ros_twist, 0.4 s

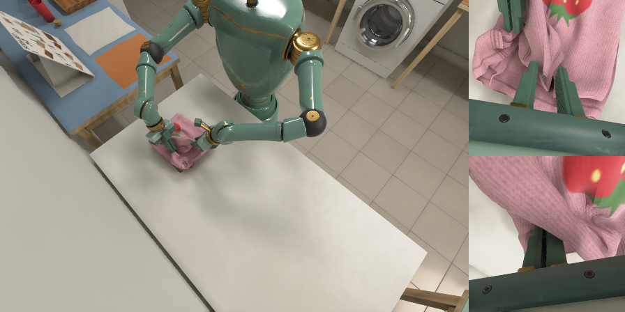R 638 -37 71, 11 39 -91, -99 2 -10, 2. L 563 40 101, 22 -67 -71, -97 -9 -22, 22. Base. Camera 829 454 948, -33 -26 -91, -58 81 -2

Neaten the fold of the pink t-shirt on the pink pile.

right_twist: {linear: {x: 0.000, y: 0.000, z: 0.000}, angular: {x: 0.00, y: 0.00, z: 0.00}}
right_gripper: {position: 0.002}
left_twist: {linear: {x: -0.003, y: 0.012, z: 0.013}, angular: {x: 0.00, y: 0.00, z: 0.00}}
left_gripper: {position: 0.022}
cmd_vel: {linear: {x: 0.000, y: 0.000}, angular: {z: 0.000}}
